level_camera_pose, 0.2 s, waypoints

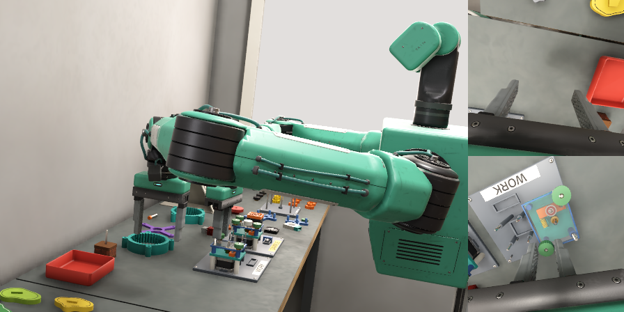R 10 408 1379, 0 100 1, -45 1 -89, 25. L -124 364 1191, 0 100 0, -97 0 25, 80. Base. Camera 493, 2 15 99, 99 -10 0
R502602595500600501455501411025 L469591548500600500403500525080 B500500500

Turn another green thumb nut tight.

R502602595500600501507501400025
